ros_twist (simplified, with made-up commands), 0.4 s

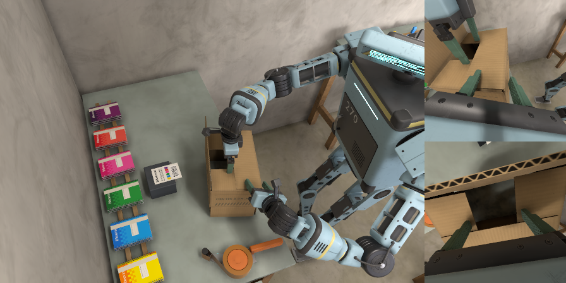R 570 0 230, 0 -1 -100, -9 -100 1, 110. L 490 126 225, 10 -88 -46, -93 9 -36, 61. Base. Camera 770 656 1211, -13 -60 -79, -99 17 3

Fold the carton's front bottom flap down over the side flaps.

right_twist: {linear: {x: 0.022, y: 0.006, z: 0.196}, angular: {x: 0.02, y: -0.45, z: 0.11}}
right_gripper: {position: 0.070}
left_twist: {linear: {x: 0.000, y: 0.000, z: 0.000}, angular: {x: 0.00, y: 0.00, z: 0.00}}
left_gripper: {position: 0.060}
cmd_vel: {linear: {x: 0.000, y: 0.000}, angular: {z: 0.000}}
